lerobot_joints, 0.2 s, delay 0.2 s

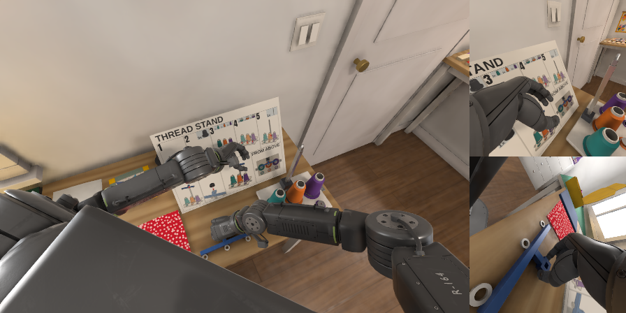R joints 52 3 -116 78 84 -23 -73, 279 146 12, 24 25 -94, -72 70 0, 9, tips 13 24 104, 13 55 105, 5 36 56, -8 33 51, -18 33 46. L joints 0 41 -29 125 12 -54 82, 449 136 194, 20 -58 -79, -94 -34 0, 27, tips 13 -19 104, 20 -59 105, 5 -59 105, -8 -34 56, -18 -33 50. Torso joints 883. Base. Head 23 56. Camera 119 29 741, 51 22 -83, 39 -92 0
{"right_j1.pos": 52.1, "right_j2.pos": 3.3, "right_j3.pos": -116.0, "right_j4.pos": 77.8, "right_j5.pos": 83.6, "right_j6.pos": -22.9, "right_j7.pos": -73.2, "right_grip.pos": 12, "right_thumb_x.pos": 12.6, "right_thumb_y.pos": 23.7, "right_thumb_z.pos": 103.7, "right_index_x.pos": 12.6, "right_index_y.pos": 55.1, "right_index_z.pos": 104.5, "right_middle_x.pos": 5.4, "right_middle_y.pos": 36.4, "right_middle_z.pos": 56.2, "right_ring_x.pos": -8.1, "right_ring_y.pos": 33.4, "right_ring_z.pos": 50.9, "right_little_x.pos": -17.6, "right_little_y.pos": 33.0, "right_little_z.pos": 45.8, "left_j1.pos": -0.3, "left_j2.pos": 41.2, "left_j3.pos": -29.4, "left_j4.pos": 125.2, "left_j5.pos": 12.1, "left_j6.pos": -53.8, "left_j7.pos": 82.3, "left_grip.pos": 34, "left_thumb_x.pos": 12.6, "left_thumb_y.pos": -19.3, "left_thumb_z.pos": 104.1, "left_index_x.pos": 19.9, "left_index_y.pos": -59.1, "left_index_z.pos": 105.0, "left_middle_x.pos": 5.3, "left_middle_y.pos": -59.4, "left_middle_z.pos": 105.4, "left_ring_x.pos": -8.4, "left_ring_y.pos": -33.7, "left_ring_z.pos": 55.6, "left_little_x.pos": -17.8, "left_little_y.pos": -33.3, "left_little_z.pos": 49.5, "t1.pos": 882.7, "forward.pos": 0.0, "left.pos": 0.0, "turn_left.pos": 0.0, "pan.pos": 22.9, "tilt.pos": 55.9}

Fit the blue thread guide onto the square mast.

{"right_j1.pos": 54.6, "right_j2.pos": 4.7, "right_j3.pos": -115.8, "right_j4.pos": 82.6, "right_j5.pos": 80.6, "right_j6.pos": -23.6, "right_j7.pos": -68.8, "right_grip.pos": 0, "right_thumb_x.pos": 13.6, "right_thumb_y.pos": 35.8, "right_thumb_z.pos": 100.7, "right_index_x.pos": 14.6, "right_index_y.pos": 42.7, "right_index_z.pos": 100.5, "right_middle_x.pos": 5.4, "right_middle_y.pos": 37.4, "right_middle_z.pos": 52.9, "right_ring_x.pos": -8.0, "right_ring_y.pos": 34.3, "right_ring_z.pos": 48.1, "right_little_x.pos": -17.7, "right_little_y.pos": 34.0, "right_little_z.pos": 43.2, "left_j1.pos": -0.3, "left_j2.pos": 41.2, "left_j3.pos": -29.4, "left_j4.pos": 125.2, "left_j5.pos": 12.0, "left_j6.pos": -53.8, "left_j7.pos": 82.3, "left_grip.pos": 34, "left_thumb_x.pos": 12.8, "left_thumb_y.pos": -18.7, "left_thumb_z.pos": 104.1, "left_index_x.pos": 19.8, "left_index_y.pos": -59.2, "left_index_z.pos": 105.0, "left_middle_x.pos": 5.3, "left_middle_y.pos": -59.5, "left_middle_z.pos": 105.4, "left_ring_x.pos": -8.5, "left_ring_y.pos": -33.6, "left_ring_z.pos": 55.6, "left_little_x.pos": -18.4, "left_little_y.pos": -33.2, "left_little_z.pos": 49.0, "t1.pos": 882.7, "forward.pos": 0.1, "left.pos": -0.1, "turn_left.pos": 0.0, "pan.pos": 22.8, "tilt.pos": 55.9}
